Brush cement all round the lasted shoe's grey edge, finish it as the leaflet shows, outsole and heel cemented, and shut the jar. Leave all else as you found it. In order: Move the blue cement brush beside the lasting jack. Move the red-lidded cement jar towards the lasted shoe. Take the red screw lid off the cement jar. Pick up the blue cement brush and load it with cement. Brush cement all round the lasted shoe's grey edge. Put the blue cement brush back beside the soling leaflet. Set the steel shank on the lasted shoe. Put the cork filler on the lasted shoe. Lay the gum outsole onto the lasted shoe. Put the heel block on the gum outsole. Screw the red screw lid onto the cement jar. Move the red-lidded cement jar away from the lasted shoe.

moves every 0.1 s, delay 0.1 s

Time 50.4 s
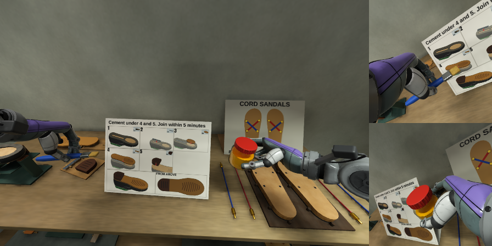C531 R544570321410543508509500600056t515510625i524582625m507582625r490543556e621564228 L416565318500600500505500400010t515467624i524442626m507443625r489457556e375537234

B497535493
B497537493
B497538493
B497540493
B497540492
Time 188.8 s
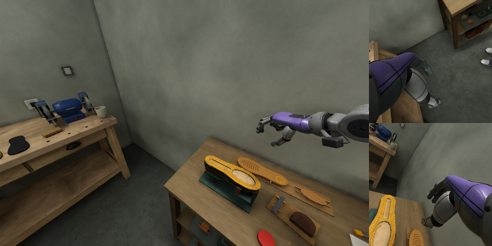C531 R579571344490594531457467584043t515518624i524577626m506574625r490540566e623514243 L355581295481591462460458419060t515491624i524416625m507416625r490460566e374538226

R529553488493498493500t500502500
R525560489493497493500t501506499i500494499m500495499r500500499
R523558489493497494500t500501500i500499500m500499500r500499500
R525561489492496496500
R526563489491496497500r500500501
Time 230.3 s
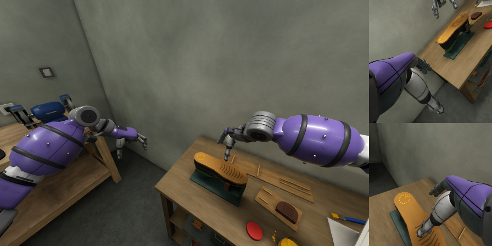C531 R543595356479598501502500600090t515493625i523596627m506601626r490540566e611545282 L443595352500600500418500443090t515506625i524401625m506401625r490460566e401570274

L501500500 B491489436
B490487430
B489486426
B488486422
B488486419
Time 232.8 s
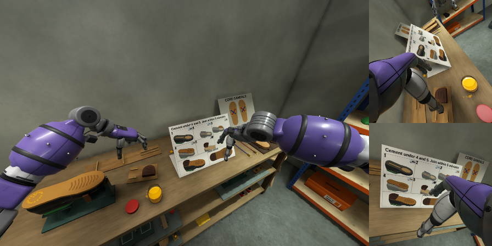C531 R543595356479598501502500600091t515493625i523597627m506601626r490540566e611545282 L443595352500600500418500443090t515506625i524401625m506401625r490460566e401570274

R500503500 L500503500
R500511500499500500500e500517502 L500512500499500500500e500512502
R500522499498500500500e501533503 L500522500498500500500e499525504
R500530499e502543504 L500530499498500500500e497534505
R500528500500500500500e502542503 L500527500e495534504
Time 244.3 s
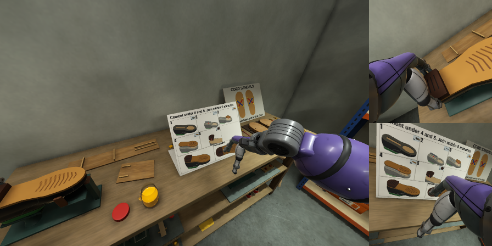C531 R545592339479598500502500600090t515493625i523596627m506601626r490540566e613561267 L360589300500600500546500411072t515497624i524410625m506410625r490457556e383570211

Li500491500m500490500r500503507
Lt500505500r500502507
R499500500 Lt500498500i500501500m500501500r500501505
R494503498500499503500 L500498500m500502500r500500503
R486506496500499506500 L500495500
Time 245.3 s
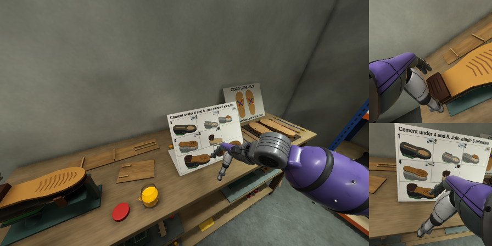C531 R528598335457590496497502600091t515493625i523596627m506601626r490540566e609569267 L362582300500600500545500411088t515505625i524402625m506402625r490460566e382567212

R443526486498495525500 L558487509500509500500t500496500i500505500m500505500
R443526486498495524500e474536492 L568493512500511500500t500496500m500504500
R445526487498495524500 L571498513500511499500t500495500i500503500m500503500
R452522489499496521500 L567501512500510499500t500499500i500501500m500501500
R463517492499497516500 L558502511500509499500t500495500i500503500m500503500
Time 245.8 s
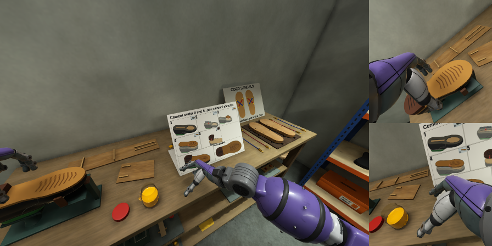C531 R497611327424564488486502599091t515493625i523596627m506601626r490540566e597587263 L390576305499600500531500405076t515499625i524408625m506408625r490460566e378560217

R469515493499498513500 L556504510500508499500t500501500i500499500m500499500e499495528
R477511495499499510500 L558505512500508498500m500499500e511526544
R484508496500499507500 L563507515501509498500
R492504498500499504500 L562514512500509499500
L557523508500508500500
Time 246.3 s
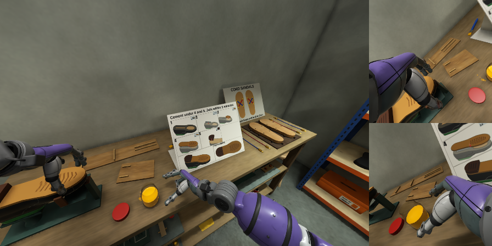C531 R482617324412545484482500598091t515493625i523597627m506601626r490540566e588595261 L421578311500600500516500401076t515498625i524408625m506408625r490460566e381562235

R500500500 L543539501500505500500
L528553494500503500500
L514561490
L504560491e504521466
L497553493e502514469
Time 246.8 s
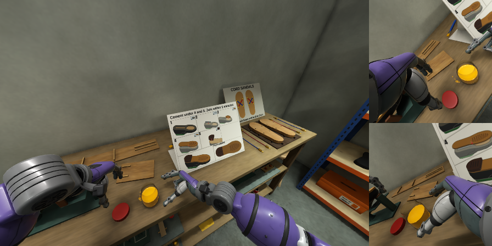C531 R481617323412544484482500598091t515493625i523597627m506601626r490540566e587596261 L441599311500600499508499400076t515498625i524408625m506407625r490460566e389577240

L494541496
L495530498
L497518499
L500508500
hold
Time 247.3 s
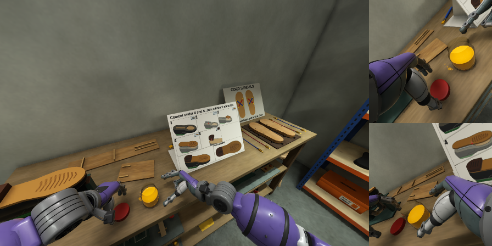C531 R481617324412544484482500598091t515493625i523597627m506601626r490540566e587596262 L440619309500600499508499400076t515498625i524408625m506407625r490460566e390581229

L500500500
hold
Rt500501500i501505499m500499500
R497501499t500502501 L500503500
R494503499t500515502i500499500m500493500r500500498 L500506500
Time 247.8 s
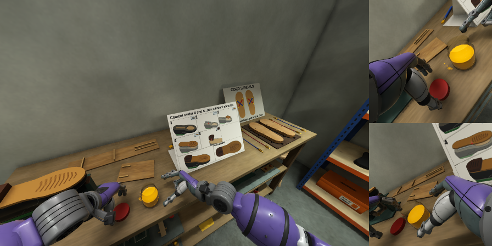C531 R481617324412544484482500598091t515493625i523598627m506601626r490540566e587595262 L440620309500600500508500400076t515498625i524408625m506407625r490460566e390582229

R488507497t500501500i500499500m500499500r500500501 L500510499501500499500
R482509496t500508501i500497501m500496500r500500499 L500514499
R478511495t500492498i500501499m500503500r500500501 L499515499
R478511495i500501499 L500514499t500499500i500502500m500502500
R480510496i500501499 L500510500t500496500i500505500m500505500
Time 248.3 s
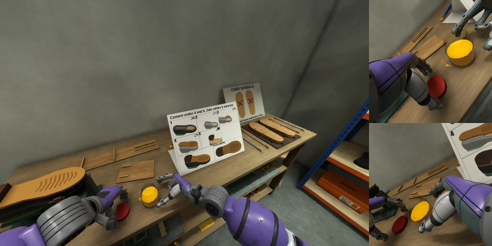C531 R474621322412544483482500598082t515501626i524599627m506597626r490540565e580600260 L440626308501600500508500400076t515498625i524408625m506407625r490460566e391583227

R483509497t500500499i500506498m500498499 L500507500
R487507498t500504500i500504498m500496500 Lt500496500i500505500m500505500
R492504498t500505500m500496500 Lt500496500i500505500m500505500
Rt500505500m500495500 Li500505500m500505500
R499500500t500505500m500495500 Lt500496500i500505500m500505500
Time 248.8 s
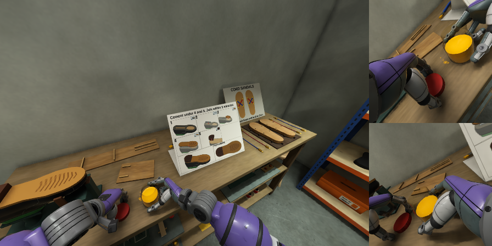C531 R466625320412544483482500598082t515498624i523596627m506596625r490540566e573604259 L440629308501600500508500400065t515494625i524414625m506414625r490460566e392584226

Rt500505500i501504498m500495500 Lt500496500i500505500m500505500
Rt500505500i501508498m500495500 Li500505500m500505500
Rt500505500m500495500 Lt500496500i500505500m500505500
Rt500505500m500495500 Lt500501500i499500500m500505500
Rt500504500i500503499m500495500 Lt500500499i500501500m501500500
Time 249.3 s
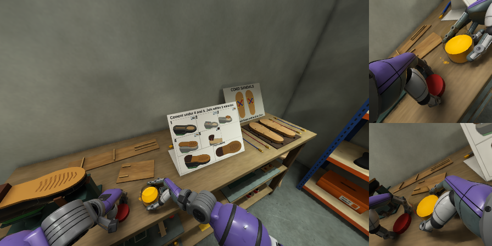C531 R465625320412544484482500598074t515506624i524601626m506588625r490540566e572604259 L440629308501600501508501400054t515490625i524421625m506421625r490460566e392584226

Rt500504500m500495500 Lt501483498i499508499m500506498r500500499
Rt500499500m500495500 Lt503464493i499517497m500514496r500500497
Rt501514499i499494502m500493499r500500499 Lt504453486i498524495m499522493
Rt502532494i499485503m500485496r500500497 Li498524494r500500497
Rt504548486i499476503m500478493 Lt504453484i497527493m499524492r500500497
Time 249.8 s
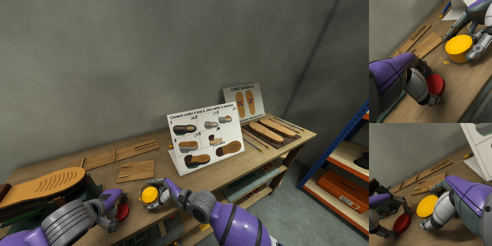C531 R465625320412544484482500598069t515508624i524601626m506583626r490540566e572604259 L440629308501600501508501400050t515487624i524422625m506423625r490460563e392584226

Rt503544487m500476493r500500497
Rt504545486i499485500m499473492r500500497 Lr500500497
Rt504546485i499486500
Ri499487500m499474493r500500497 Lr500499497
Ri500488500r500501497
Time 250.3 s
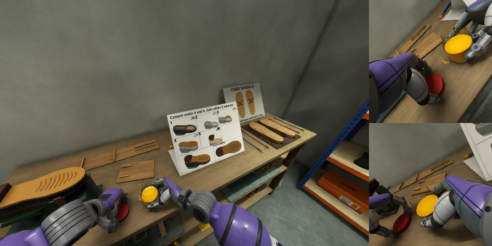C531 R465625320412544484482500598060t515511625i523589629m506583625r490540561e572604259 L440629308501600501508501400049t515487624i524422625m505423625r490460559e392584226

L500497500
L501492500r500499498
Ri499488500r500501498 L501482500
L501473500
L502460501
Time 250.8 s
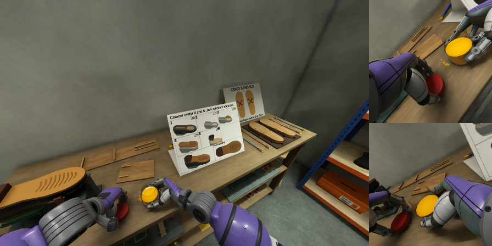C531 R466625320412544484482500598059t515511625i523589629m506583625r490541558e572604259 L440625308501600501508501400049t515487624i524422625m505423625r490458556e391583227

Ri500488500r500501499 L505449503
L512446506499499501500
L521449510
L531464515499499500500
L538481518499498500500e532509551
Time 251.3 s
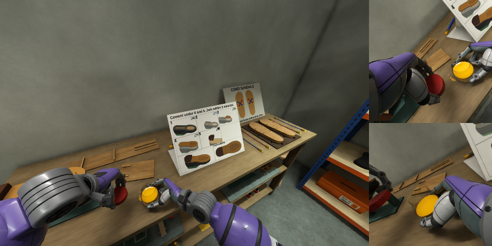C531 R465625320412544484482500598059t515511625i523589629m506583625r490543556e572604259 L445600311500600500509500400049t515487624i524422625m505423625r490458556e393581241

L541499519
L540515518
L529525513
L517528508501499500500
L506521503
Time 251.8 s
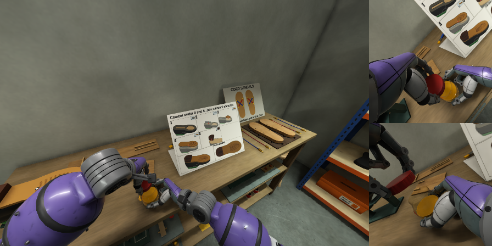C531 R465625320412544483482500598059t515511625i523589629m506583625r490543556e572604259 L463601320500600499511499401049t515487624i524422625m505423625r490458556e409587259

L502513500
hold
L500502500
hold
hold
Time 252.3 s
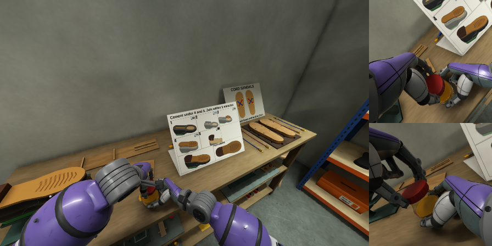C531 R465625320412544484482500598059t515511625i523589629m506583625r490543556e572604259 L465608320500600500512500401049t515487624i524422625m505423625r490458556e411590257

Rt503547484i500489500m499476494
L500502501
L499504501
L499505501
L499506500
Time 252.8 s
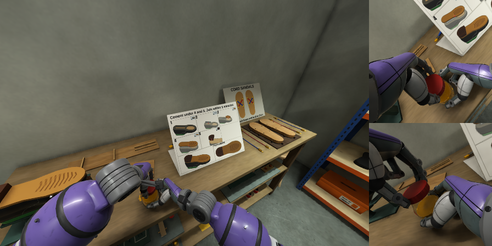C531 R465625320412544484482500598060t515511625i523589629m506583625r490543556e572604259 L465609321500600500512500401049t515487624i524422625m505423625r490458556e410590256

L500506500
L500506500
L500506500
L500506500
L500500500
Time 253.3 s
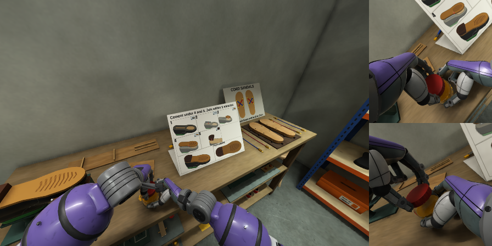C531 R465625320412544484482500598060t515512625i523589628m506583625r490543556e572604259 L465611321500600500512500401049t515487624i524423625m505424625r490458556e410591255

Lt506453484r500499500
hold
hold
hold
hold
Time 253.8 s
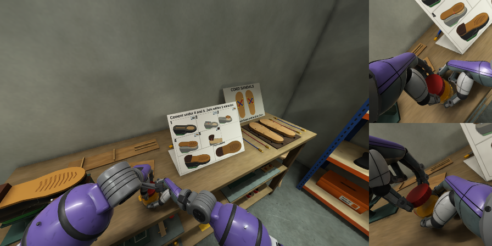C531 R465625320412544483482500598060t515511624i523589629m506583625r490543556e572604259 L465611321500600500512500401049t515487624i524423625m505424625r490457556e410591255

L500500500500509500500
L500500500499519500500
L500501500499530500500
L500501500500539500500
L500501499500545500500
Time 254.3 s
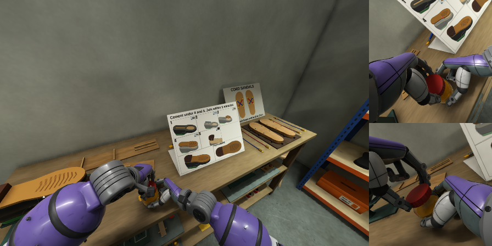C531 R466625320412544484482500598060t515511625i523589629m506583625r490543556e572604259 L465611321499600500487500401049t516487625i524423625m505424625r490457556e405587253

L500501499499547499500
L500501500499549499500
L499501500499549499500
L499501500499547500500
Rt502547485i500490500m500476494 L499501500500548500500t502453484i496527493m501522493
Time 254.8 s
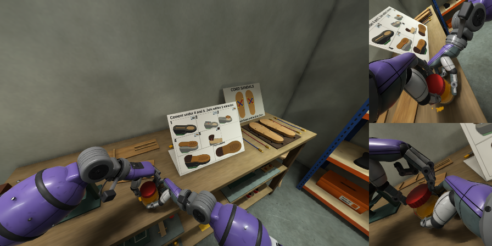C531 R465625320412544484482500598060t515511625i523589629m506583625r490543556e572604259 L465611321500600500417500444049t517487625i524423625m505424625r490457556e396577255

L499501500500549500500
L499501500499550501500
L499501500499548501500
L499501500499549501500
L499501500500549501500t500453484
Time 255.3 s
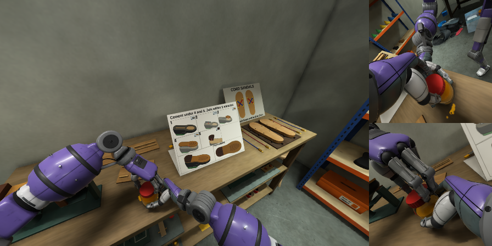C531 R465625320412544484482500598060t515511625i523589629m506583625r490543556e572604259 L465611321501600500403501526049t517487625i523422625m505424625r490457556e405573269

L499501500500548501500e528483531
L499501500500540501500e520478526
L498500501500530502500e514478520
L498500501500517502500
L498500501500507501500
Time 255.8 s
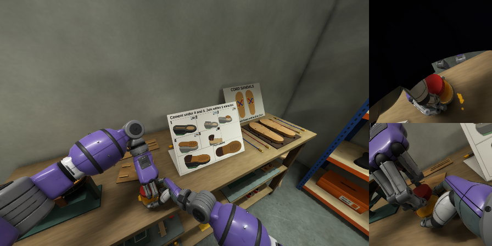C531 R465625321412544484482500598060t515512625i523589628m506583625r490543556e572604259 L465611320501600500446501584049t514487624i523422625m505423625r490457556e416565283

hold
hold
hold
L500500500500500500500
hold
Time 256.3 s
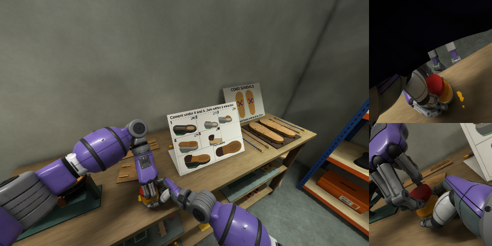C531 R465625321412544484482500598060t515512625i523589628m506583625r490543556e572604259 L465611321501600499451501587049t513487624i523422625m505423625r490457556e417564284

hold
hold
L500500500500500500500
hold
hold
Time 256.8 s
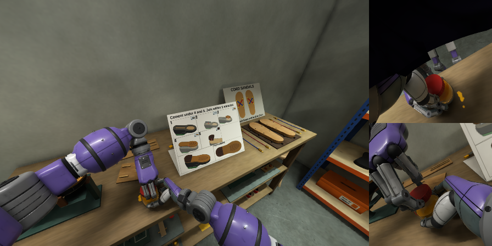C531 R465625321412544484482500598060t515512625i523589628m506583625r490543556e572604259 L465611320502600499451501587049t513487624i523422625m505423625r490457556e417564284

hold
Lt504455486i498526494
Lt502477496i499513498m501511497
Lt500501500i499500500m500501500
Li499499500m500499500
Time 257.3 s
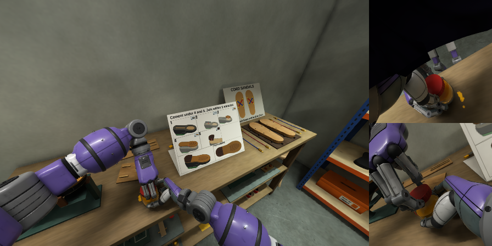C531 R465625321412544484482500598060t515512625i523589628m506583625r490543556e572604259 L465611320502600499451502587049t513487624i523422625m505423626r490457556e417564284

Lt500501500i499498500m500499500
Lt500501500i500498500m500498500
Lt500503500i500497500m500497500
Lt501507500i500491500m501492500r500502504
Li501489500m501489500r500503506
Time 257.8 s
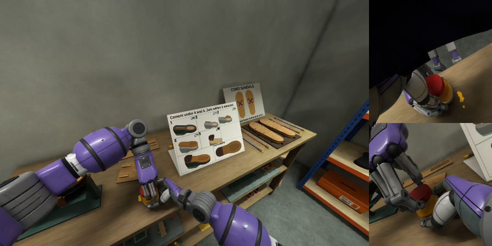C531 R465625321412544484482500598060t515512625i523589629m506583625r490543556e572604259 L465611320501600499451501587056t513490624i523418626m505419626r490457556e417564284

Lt501504500i501493500m501493500r500503507
Li501499500r500501506
L500500500501495501500t501502500i500500499m500499500r500500504e495496499
L499500501501487502500r500500503e489493497
L499500501500477501500i500499500
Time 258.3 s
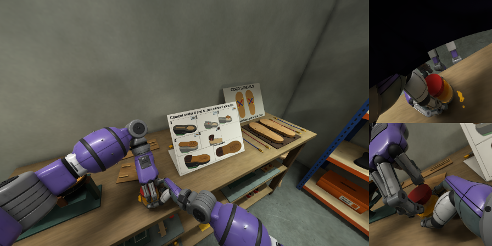C531 R465625320412544484482500598060t514512625i523589629m506583625r490543556e572604259 L465611320501600500449501586071t515496624i524410626m506410626r490460564e417564283

L499501500500467500500r500500501
L499501499500459500500
L499500500500453500500
L500500500500449500500
Rt504547485i499491500 L500500500501449500500
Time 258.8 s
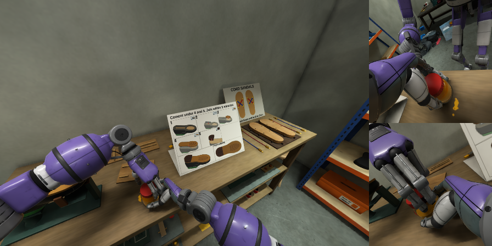C531 R465625320412544483482500598060t514512625i523589629m506583625r490543556e572604259 L465612321499600500409499541074t515498624i524409625m506409626r490460566e404565274

L500500500501448499500
L500499500501449499500
L500499500501449499500
L500500499501449500500t500499500
L500500499501449500500t500495500i500505500m500505500
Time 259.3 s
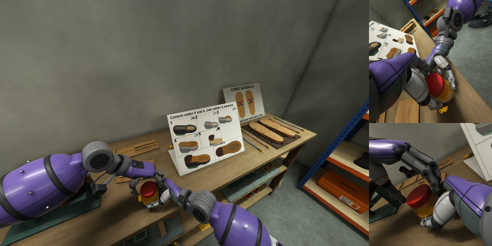C531 R466625320412544483482500598060t515512625i523589628m506583625r490543556e572604259 L465612321499600499413499451074t515498624i524409625m506409626r490460566e392567258

L501500500501450500500
L501500501501454499500t500495500
L500499501501463500500t500495500i500505500m500505500
L500499500501477501500i500505500m500505500
L500500500500490501500t500496500i500505500m500505499
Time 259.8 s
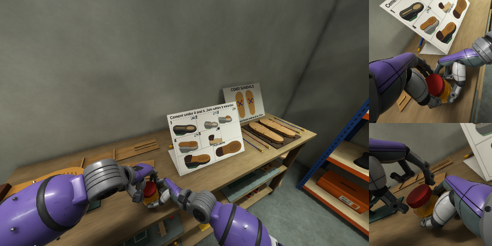C531 R465625320412544483482500598060t515512625i523589628m506583625r490543556e572604259 L465611321501600500477500403062t515492624i524414625m506415626r490460566e396575256

Lt500496500i500505500m500506499
Lt500496500i500505500m500505500
Lt500501500i500505500m500505500
Lt500491499
Lt502472495i499512498m500511497r500500498
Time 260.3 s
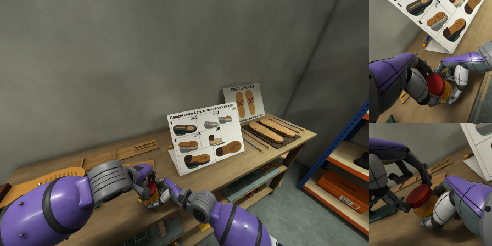C531 R465625320412544483482500598060t515512625i523589628m506583625r490543556e572604259 L465611321500600500485500401053t515489624i524421626m506422626r490460566e398576257

L500501499500505500500t504456488i498520496m500519494r500500497e495494500
L500500500500513500500t504453485i498523495m500521492
L500500500500523500500t505453484i498525494m500524492r500500497
L500500500500532500500r500500497
L500500500500538500500
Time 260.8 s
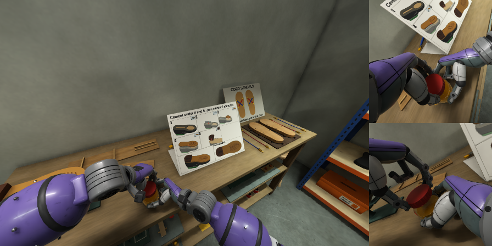C531 R466624320412544484482500598060t515512625i523589628m506583625r490543556e572604259 L465611321499600500468500405049t515486624i524422625m506423625r490460563e394573256

L500501500499542499500r500500497
L500501500499542499500
L500501500500542500500i497526494r500499497
L500501500500543500500
L500501500499543500500
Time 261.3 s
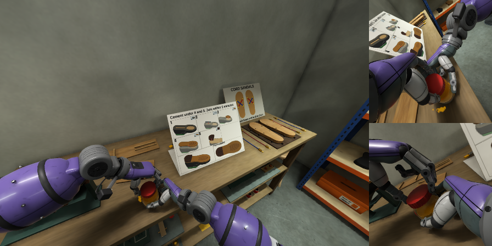C531 R465625320412544484482500598060t515511625i523589628m506583625r490543556e572604259 L465611321499600500413500451049t516486624i525422625m506423625r490460559e391565258

L499500499499539500500r500499499
L499500499500531500500
Rt503547485i500492500m499476495 L499500500500526500500
L499501500500524500500r500499499
L500501500500524501500
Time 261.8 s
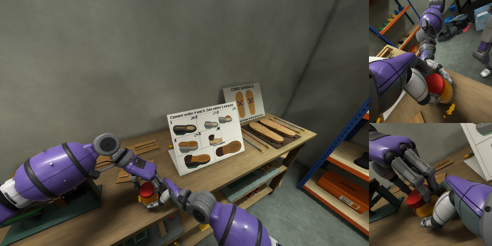C531 R465624320412544484482500598060t515511625i523589628m506583625r490543556e572604259 L465611321500600500401500511049t516486624i525422626m506423625r490458557e398565268

L500501499500524501500
L499501499500525501500
L499501499500525501500t498453483m500522492
L499501499500522501500
L498501499500516501500t493453483
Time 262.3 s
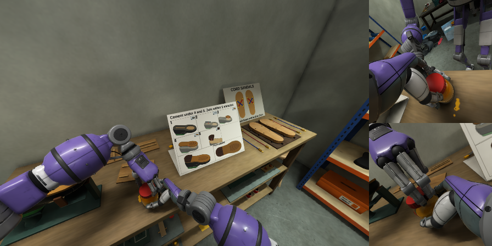C531 R465624320411544485483500598059t516511625i523589629m505582626r490543556e571605258 L465611321501600500414501551048t523486624i523421626m505425625r490457556e406565276

L498501499500511501500e506494507
R500500500500500500500 L500500500500497500500
Rt500548484i501493500m500478495 Lt490453483
hold
hold
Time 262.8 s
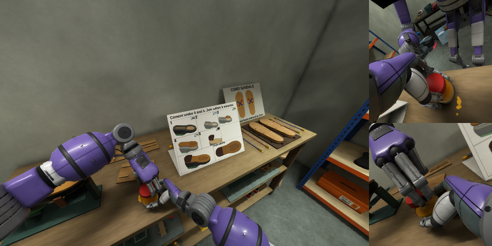C531 R465625320411544487485499599059t517511625i523588629m505582626r490543556e570606256 L466612321502600499418502557048t521486624i523421626m505425625r490457556e408564277

hold
Lt492453483
hold
Rt499548485 Lt491453483
hold
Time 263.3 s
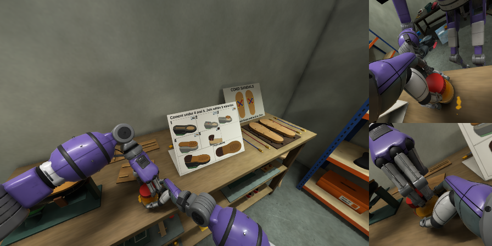C531 R465625320411544487485499599059t517511625i523588629m506582626r490543556e571606256 L466612321501600500418501557048t520486624i523421626m505425625r490457556e408564277

Lt495475495i500513498m501511497
Lt501500500i500501500m500501500
Lt500501500i500499500m500499500
Lt499501500i500499500m500499500
Lt498501500i500498500m500498500
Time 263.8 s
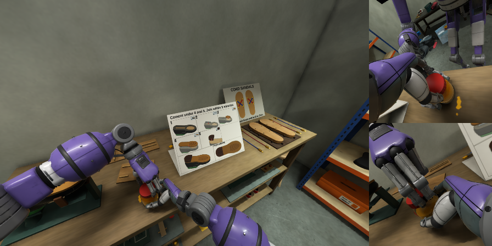C531 R465625320411544486485499599059t515511625i523589629m506583626r490543556e570606256 L466612321501600500418501557052t523488625i523420626m505424625r490457556e408564277

Lt499502500i500498500m500497500
Lt497508500i500492500m501491500r500501504
Rt501547485m500476494 Lt496507500i500490500m501487500r500501505
Lt495504500i500493500m501491500r500501505
Li500499500m500498500r500501505
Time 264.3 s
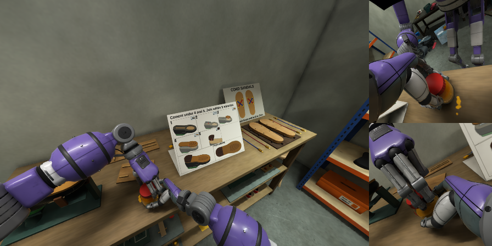C531 R465625320411544485483500599060t514511625i524589629m506583626r490543556e571605257 L465612321501600500419501558066t519494625i523412626m506414625r490458559e408564278

Lt498499500i500503500m500502500r500501505
Lt499499500r500501504
L500498500t499506500i500495500m500494500
L500495500
L499489499
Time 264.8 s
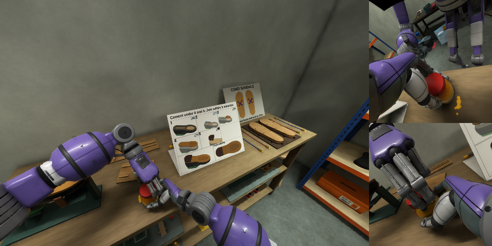C531 R465625320411544485483500599060t514511625i524589629m507583626r490543556e571605257 L465611321501600500419501558070t516496625i523411626m506411626r490460566e408564278

L498483498
R500499500 L493476494
R500496500 L488471489500498500500
R501491500 L481470483500493500500
R502485500t504547485i499493500 L476473477500485500500
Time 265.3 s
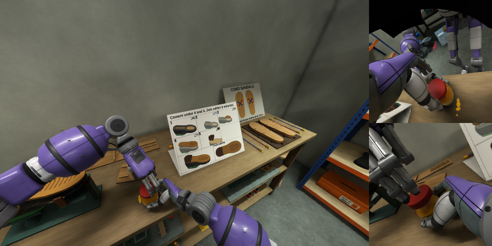C531 R465624320411544485483500599060t513511624i524589629m507583626r490543556e571605257 L463601319501600500418501557080t515501625i523406626m506406625r490460566e404561276

R506479500500501500500t508546485m499474493 L473479472500475501500
R512476499500503500500 L472485469499466501500
R522474499500505500500t510546485i499492500 L473490468499462500500
R532473499500506500500 L475492471500464500500
R539472499500508501500 L481494477500471500500
